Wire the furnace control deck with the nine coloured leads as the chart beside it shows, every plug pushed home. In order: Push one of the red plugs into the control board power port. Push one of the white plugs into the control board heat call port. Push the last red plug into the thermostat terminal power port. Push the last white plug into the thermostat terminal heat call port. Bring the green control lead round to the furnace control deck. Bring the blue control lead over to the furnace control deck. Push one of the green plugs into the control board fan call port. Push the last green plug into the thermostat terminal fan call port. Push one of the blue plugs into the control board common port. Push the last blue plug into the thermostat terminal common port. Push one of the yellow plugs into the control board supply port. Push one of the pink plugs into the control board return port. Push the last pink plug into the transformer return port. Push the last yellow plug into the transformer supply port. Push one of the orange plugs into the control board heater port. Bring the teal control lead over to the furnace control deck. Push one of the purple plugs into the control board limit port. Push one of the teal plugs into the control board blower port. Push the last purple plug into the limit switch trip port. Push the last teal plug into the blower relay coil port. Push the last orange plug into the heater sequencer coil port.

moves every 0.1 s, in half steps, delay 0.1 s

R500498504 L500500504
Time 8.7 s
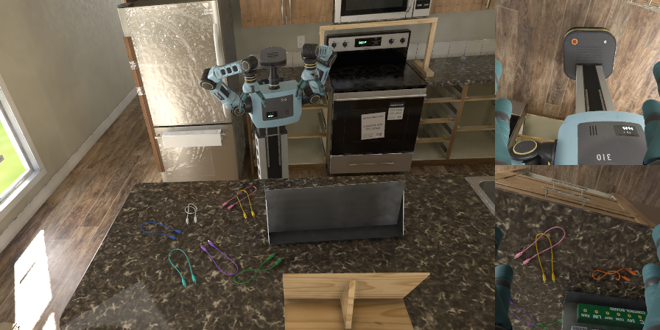C532 R491679681500600500598500519111t519434631i519566631m481566631r481434631e435653724 L566671687500600500402500481112t519566631i519434631m481434631r481566631e598644751

R500494502 L500494504
R500480502e502482498 L500480502e498482498
R502462502e502464498 L500462502e498464498
R502448504e502448500 L500448502e500450498
R500444504e500444500 L502444504e502444498
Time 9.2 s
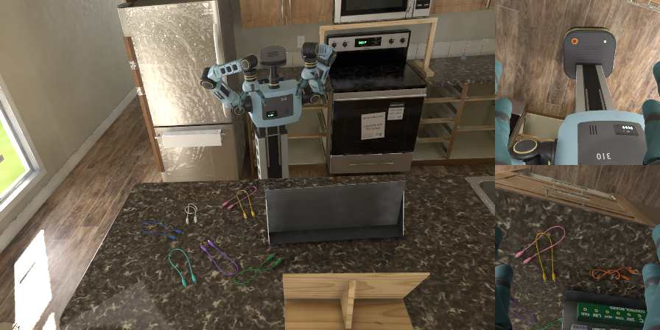C532 R491677681500600500598500519111t519434631i519566631m481566631r481434631e435651724 L566669687500600500402500481112t519566631i519434631m481434631r481566631e598642751

R500452504e500450498 L502452504e502450500
R500468504e500466498 L502468504e502466500
hold
L500494502
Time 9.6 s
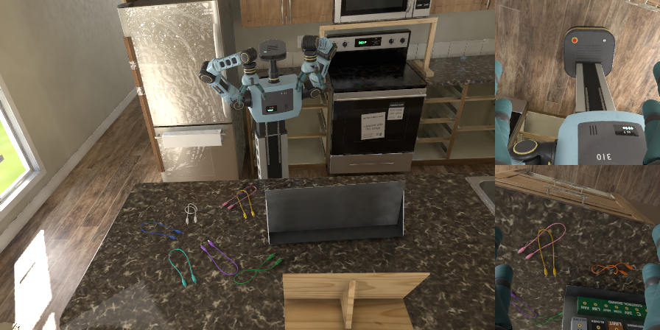C532 R491669681500600500598500519111t519434631i519566631m481566631r481434631e435643724 L566661687500600500402500481112t519566631i519434631m481434631r481566631e598634751

hold
hold
hold
hold
B503505495
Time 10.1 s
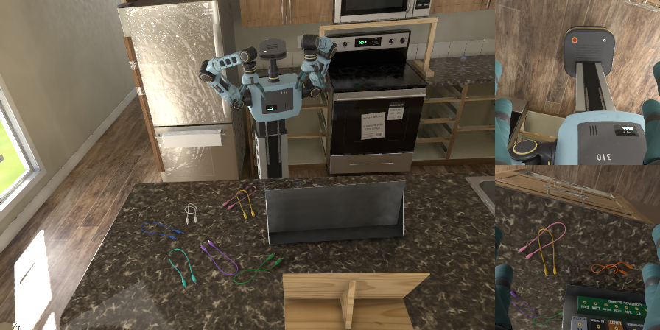C532 R491668681500600500598500519111t519434631i519566631m481566631r481434631e435642724 L566660687500600500402500481112t519566631i519434631m481434631r481566631e598634751

B509513486
B516523475
B523533466
B528541458
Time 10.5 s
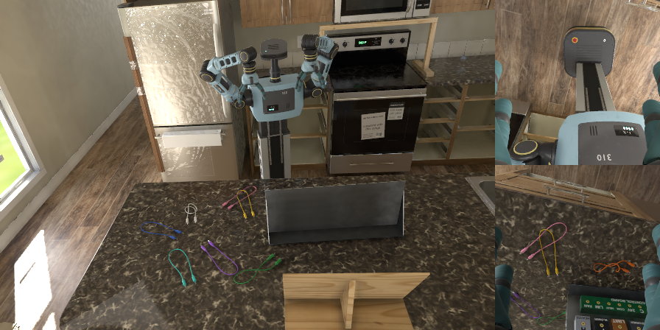C532 R492668681501600500599499515111t519434631i519566631m481566631r481434631e439642725 L567660683501600500401501485112t519566631i519434631m481434631r481566631e603634745

B533546451
B536549447
R496500501 B538551444
B538552444
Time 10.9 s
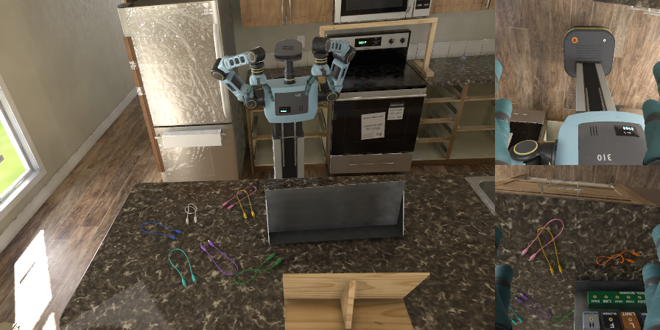C532 R502668675500600500600500501111t519434631i519566631m481566631r481434631e454642727 L576660666500600500400500499112t519566631i519434631m481434631r481566631e618634723

B536550447
B532545451
B528539457
B523533466
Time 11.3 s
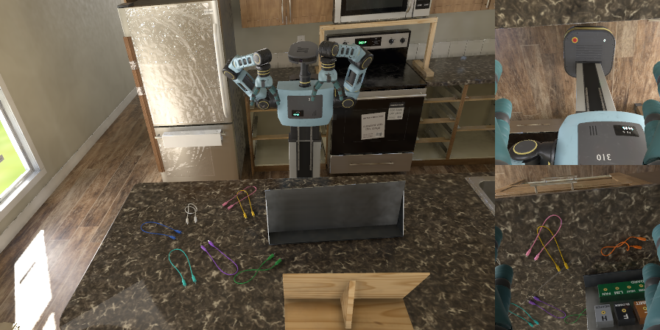C532 R509668667500600500599500484111t519434631i519566631m481566631r481434631e470642727 L581661646500600500401500515112t519566631i519434631m481434631r481566631e632634696

B516524475
B509513485
hold
hold
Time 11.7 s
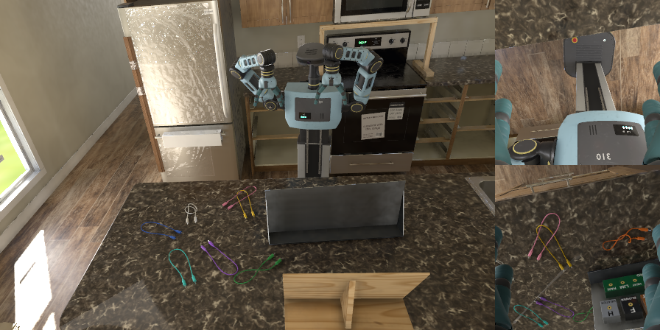C532 R512668663500600500597500476111t519434631i519566631m481566631r481434631e477642726 L582661637500600500403500523112t519566631i519434631m481434631r481566631e637633683

hold
hold
hold
E501501
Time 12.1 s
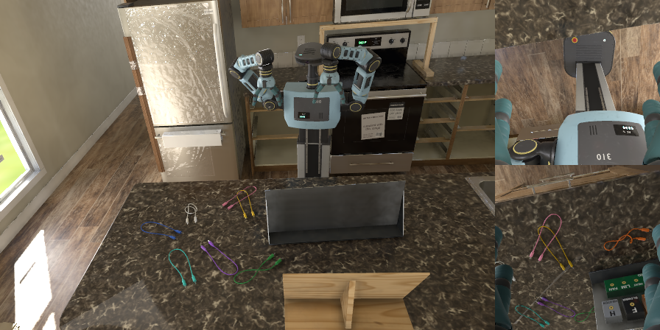C532 R510668664500600500597500476111t519434631i519566631m481566631r481434631e477642726 L581660638500600500403500523112t519566631i519434631m481434631r481566631e637633683

E513514
E535539
E558564
E567574
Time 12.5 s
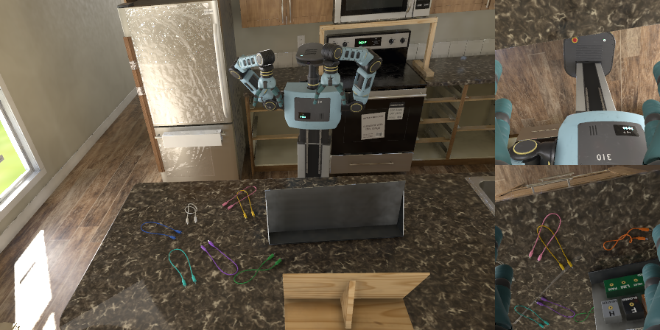C532 R511668663500600500597500476111t519434631i519566631m481566631r481434631e477642726 L581660637500600500403500523112t519566631i519434631m481434631r481566631e637634682

E556561
hold
hold
hold
